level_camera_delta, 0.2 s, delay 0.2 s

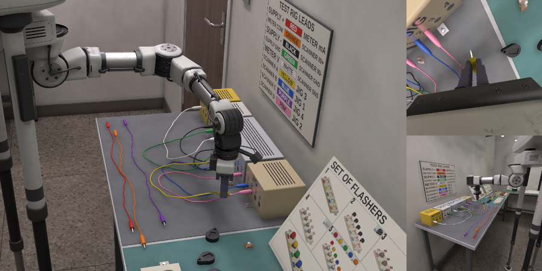R 101 863 1270, 1 100 -1, -11 -1 -99, 10. Base. Camera 946, 2 47 88, 100 -5 0

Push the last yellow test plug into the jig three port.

R531518523500467500490 B500500500
